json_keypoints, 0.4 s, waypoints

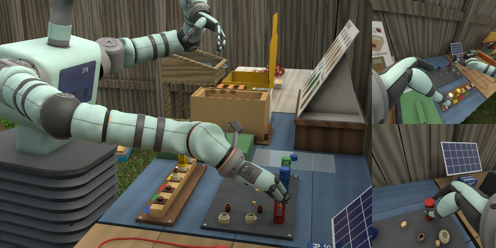R 774 -252 918, 37 57 -74, 84 -54 0, 11, tips 13 23 105, 13 55 106, 5 37 62. L 481 87 1185, -9 -78 -62, -99 2 13, 81, tips 13 10 103, 18 -89 104, 3 -89 105. Base. Camera 926 -1178 1351, -35 89 -29, 93 36 0
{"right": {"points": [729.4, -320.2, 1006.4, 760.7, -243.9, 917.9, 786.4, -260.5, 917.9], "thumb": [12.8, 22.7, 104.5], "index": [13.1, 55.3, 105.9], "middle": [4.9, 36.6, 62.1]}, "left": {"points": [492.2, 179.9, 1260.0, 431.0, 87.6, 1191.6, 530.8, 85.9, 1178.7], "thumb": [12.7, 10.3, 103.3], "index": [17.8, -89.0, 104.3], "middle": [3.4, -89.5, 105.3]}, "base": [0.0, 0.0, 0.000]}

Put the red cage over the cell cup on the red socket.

{"right": {"points": [730.0, -320.0, 1014.6, 765.8, -246.6, 926.1, 782.5, -257.5, 926.1], "thumb": [13.7, 28.5, 102.7], "index": [14.1, 47.9, 103.1], "middle": [4.9, 36.6, 59.1]}, "left": {"points": [492.3, 179.9, 1260.0, 431.2, 87.6, 1191.5, 531.0, 85.9, 1178.7]}, "base": [0.1, 0.1, 0.000]}
